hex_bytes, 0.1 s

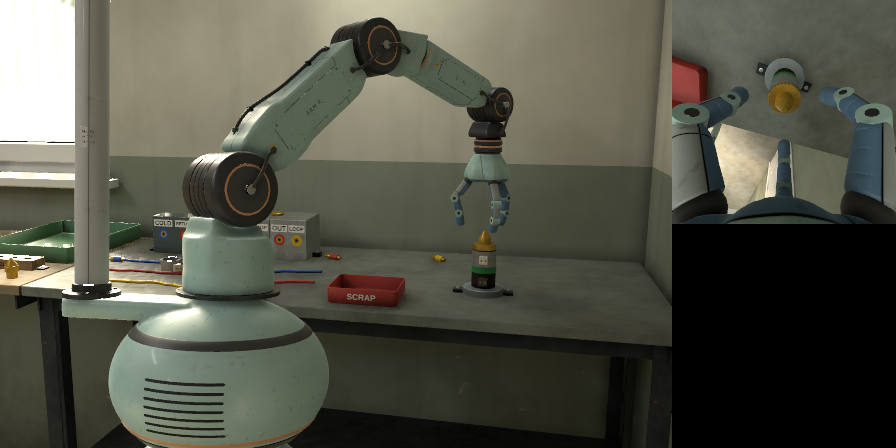R 324 262 1509, -1 100 0, 92 1 -39, 88, tips 0 -52 146, 45 26 146, -45 26 146. Base. Camera 422, 0 17 98, 100 0 0

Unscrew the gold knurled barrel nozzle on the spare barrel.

8047FF87580080080061C800800800800800800800800800800800800
